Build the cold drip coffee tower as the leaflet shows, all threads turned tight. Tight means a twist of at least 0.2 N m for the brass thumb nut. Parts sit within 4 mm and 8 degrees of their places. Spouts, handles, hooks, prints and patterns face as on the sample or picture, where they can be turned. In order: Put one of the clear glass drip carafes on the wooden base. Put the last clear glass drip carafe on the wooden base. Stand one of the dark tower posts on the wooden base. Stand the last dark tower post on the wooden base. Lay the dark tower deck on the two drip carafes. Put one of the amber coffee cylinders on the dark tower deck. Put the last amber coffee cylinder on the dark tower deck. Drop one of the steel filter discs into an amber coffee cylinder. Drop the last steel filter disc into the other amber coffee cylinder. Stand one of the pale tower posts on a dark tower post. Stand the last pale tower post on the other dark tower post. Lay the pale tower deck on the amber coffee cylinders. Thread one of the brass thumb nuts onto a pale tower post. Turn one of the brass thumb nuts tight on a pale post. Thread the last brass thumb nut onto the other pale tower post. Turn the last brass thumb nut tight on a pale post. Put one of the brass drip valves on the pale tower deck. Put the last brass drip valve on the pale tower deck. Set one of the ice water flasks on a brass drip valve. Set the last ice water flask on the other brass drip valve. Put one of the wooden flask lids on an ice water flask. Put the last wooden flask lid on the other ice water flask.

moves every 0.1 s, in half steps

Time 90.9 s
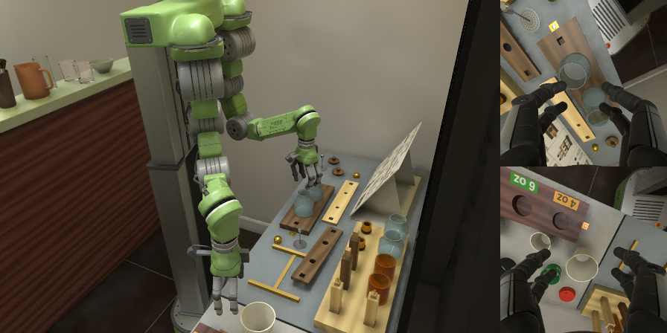C530 R480680408499600500511500599095t518443647i518553647m482553647r482447647e469639480 L545691543500600500449500586051t519534646i518466646m482466646r482533646e486651588

R606490519500488498500t500507500i500489500m500489500r500511500 L525506601e474502511
R603492525500488498500t500508500i500489500m500489500r500511500 L521508605e472500507
R603490529500488498500t500509500i500489500m500489500r500511500e520492493 L519508607e474496501
R601490533500488498500t500509500i500488500m500488500r500512500 L515510606
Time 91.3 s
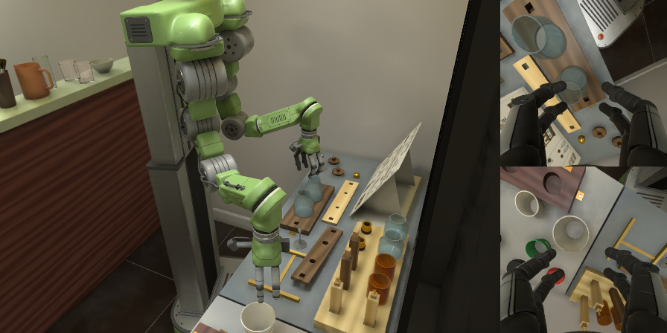C530 R506678413499600500501500600070t518453647i518539647m482539647r482461647e473638478 L551692567500600499449501586051t519534646i518466646m482466646r482533646e481651590

R601490539500488498500t500509500i500488500m500488500r500512500 L511510608
R599492545500488498500t500509500i500494500m500494500r500506500e526490497 L505512608e492502494
R597492550500488498500t500512499i500495499m500495499r500505499 L499512608
R593490554500488498500t500512499 L495512608
